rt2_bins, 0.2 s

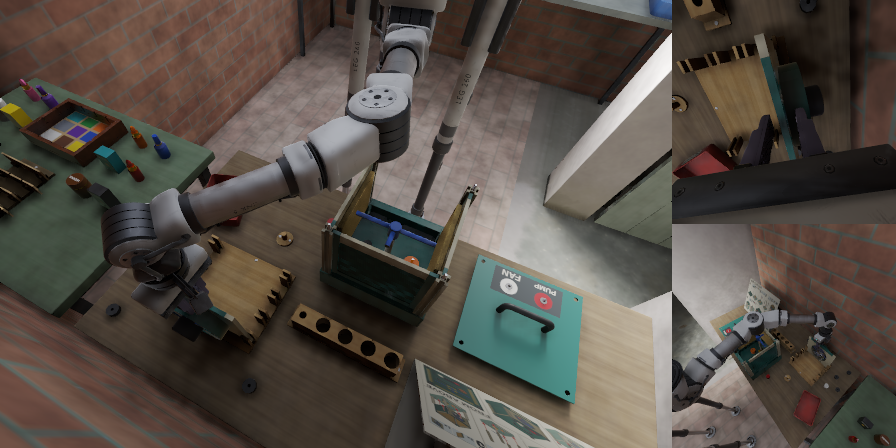R 894 -125 170, 0 0 -100, 100 0 0, 28. Base. Camera 975 181 748, -50 -22 -84, -44 90 3

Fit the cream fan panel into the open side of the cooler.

0 128 128 128 128 128 129 255 128 128 128
